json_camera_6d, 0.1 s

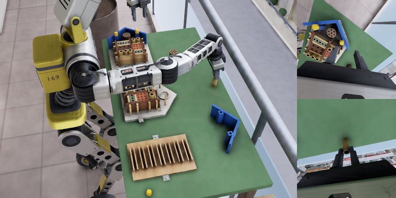R 315 -112 1500, 21 62 75, -20 -73 66, 20. L -46 -423 1654, 2 67 74, 86 -39 33, 49. Base. Camera 1112, -2 -67 -74
{"right": {"position": [0.315, -0.112, 1.500], "rotation": [-0.958, 0.286, 0.031, -0.196, -0.729, 0.656], "gripper": 0.020}, "left": {"position": [-0.046, -0.423, 1.654], "rotation": [-0.514, -0.629, 0.583, 0.857, -0.393, 0.332], "gripper": 0.049}, "base": [0.000, 0.000, 0.000]}

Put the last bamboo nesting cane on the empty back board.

{"right": {"position": [0.315, -0.116, 1.496], "rotation": [-0.958, 0.286, 0.031, -0.196, -0.729, 0.656], "gripper": 0.000}, "left": {"position": [-0.046, -0.423, 1.654], "rotation": [-0.514, -0.629, 0.583, 0.857, -0.393, 0.332], "gripper": 0.049}, "base": [0.000, 0.000, 0.000]}
